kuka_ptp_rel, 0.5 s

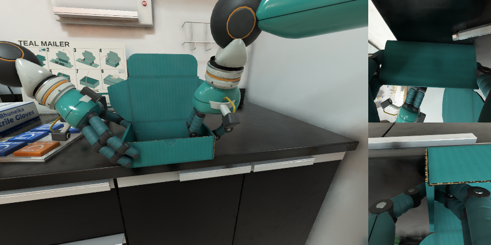R joints 90 48 -79 105 67 -74 -17, 512 -76 24, 33 6 -94, -14 99 2, 0, tips 0 -8 143, 12 9 144, -12 9 145. L joints 59 57 -48 96 106 -56 -139, 501 93 32, 8 -74 -67, 99 11 -1, 107, tips 0 63 146, 12 -62 147, -12 -62 147. Torso joints 471. Base. Head -3 20. Camera 200 -5 183, 94 -5 -34, -6 -100 0

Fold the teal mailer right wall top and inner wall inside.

R: PTP_REL {A1 0.87, A2 0.10, A3 -1.05, A4 0.05, A5 0.26, A6 0.71, A7 0.45}
R: GRIP(0.5)
R: SET_thumb({thumb_x 0.0, thumb_y -17.1, thumb_z 12.4})
R: SET_index({index_x 0.0, index_y 14.0, index_z 6.8})
R: SET_middle({middle_x 0.0, middle_y 14.7, middle_z 8.9})
L: PTP_REL {A1 0.16, A2 0.13, A3 0.10, A4 0.15, A5 0.00, A6 -0.03, A7 0.12}
L: GRIP(111.2)
L: SET_thumb({thumb_x 0.0, thumb_y 28.7, thumb_z -2.4})
L: SET_index({index_x 0.0, index_y -22.7, index_z -1.6})
L: SET_middle({middle_x 0.0, middle_y -26.6, middle_z -2.0})
